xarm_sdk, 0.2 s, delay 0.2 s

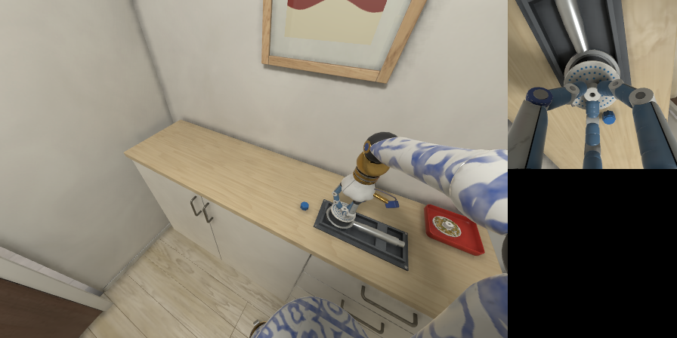R 463 101 79, 0 0 -100, -68 73 0, 16, tips 0 -16 146, 14 8 146, -14 8 146. Base. Camera 12 192 596, 63 36 -69, 49 -87 0
arm.set_servo_cartesian([462.7, 100.9, 79.4, 179.8, 0.1, -137.2])
arm.set_gripper_position(97)
arm.move_thumb(0.0, -16.4, 145.9)
arm.move_index(13.9, 7.6, 146.1)
arm.move_middle(-13.7, 8.4, 145.8)
base.move(0.0, 0.0, 0.0)

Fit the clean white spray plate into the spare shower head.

arm.set_servo_cartesian([462.8, 101.1, 74.3, 179.9, 0.1, -137.2])
arm.set_gripper_position(10)
arm.move_thumb(0.0, -8.5, 141.7)
arm.move_index(2.1, 1.1, 140.2)
arm.move_middle(-3.1, 3.7, 140.8)
